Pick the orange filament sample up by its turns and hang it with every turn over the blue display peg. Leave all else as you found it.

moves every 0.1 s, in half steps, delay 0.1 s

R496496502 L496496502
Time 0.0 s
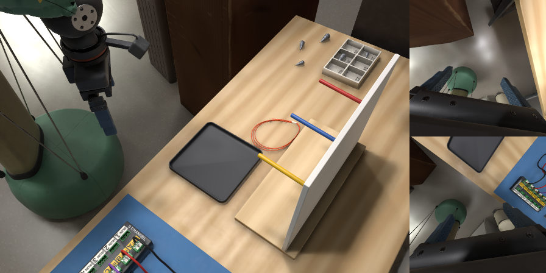C554 R446630359500600500518500402110e376479315 L485637485500600500518500402110e441561603

Re501528486
Re488542474
Re480552468 L498498501
Re480554468
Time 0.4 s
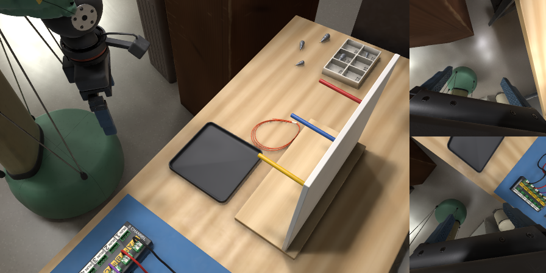C554 R447630360500600500518500402110e372483312 L485637485500600500518500402110e441561603

Re484554470
Re482554471
Re483554473
Re484554475
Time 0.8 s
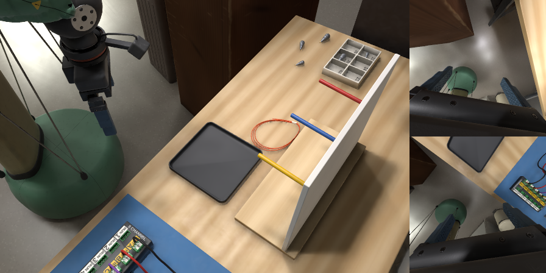C554 R447630360500600501518501402110e367491307 L485637485500600500518500402110e441561603

Re484554475
Re488554477
Re490550481
Re490550481
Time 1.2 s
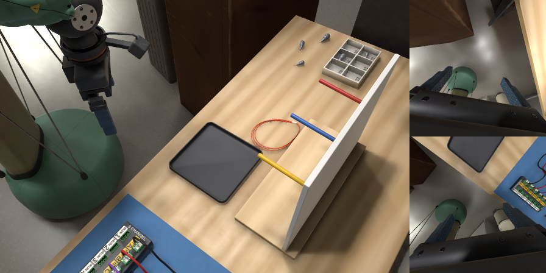C554 R447630359500600500518500402110e362498303 L485637485500600500518500402110e441561603

R502500504500500500460e494556481
R520508507500502500460e513570482
R540520515500504500460
R564532522499504498460
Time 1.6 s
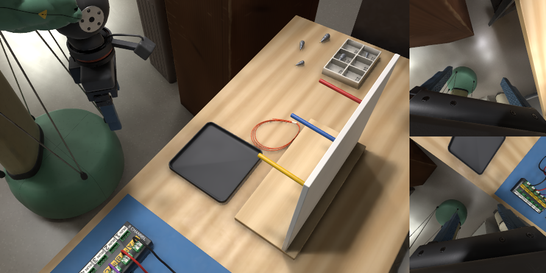C554 R451633361500600501516501401069e363509300 L485637485500600500518500402110e441561603

R580540527499504498465
R586544529500506500500
R586542529499508498500
R581540529499506498500
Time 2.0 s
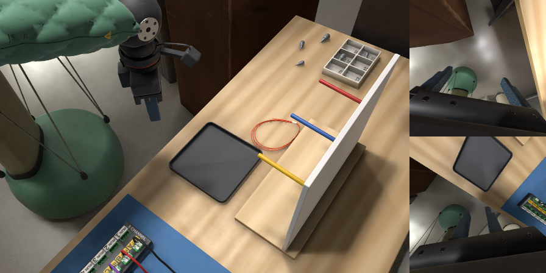C554 R470643366500600501512501401034e372544298 L485637485500600500518500402110e441561602

R580540530499506498500
R582542531499508498500
R587544530497508499500
R591548533497506499500e572634566
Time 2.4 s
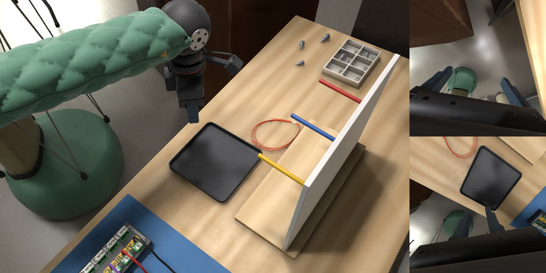C554 R489653373499600501506501400034e382578306 L485637485500600500518500402110e441561603

R591546530498506496500
R591544530498508496500
R587544530499508498500e569600581
R585544531499506498500e572590586
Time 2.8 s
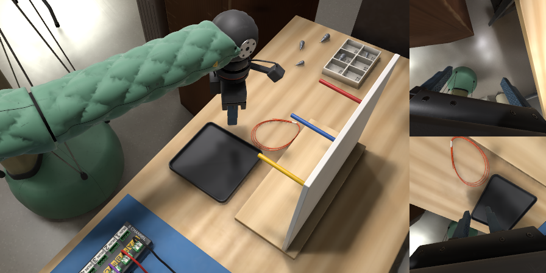C554 R509664379500600501501501400034e397599320 L485637485500600500518500402110e441561603

R585544531499506498500
R582538531498504496500 L496496502
R575536530498504496500
R557526521
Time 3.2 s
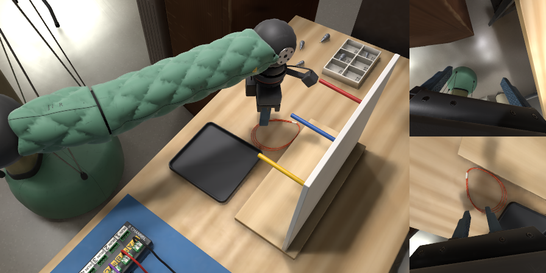C554 R527674386500600500497500400034e410610336 L485637485500600500518500402110e441561603

R537516514499502498500
R519504506
R505496502
hold
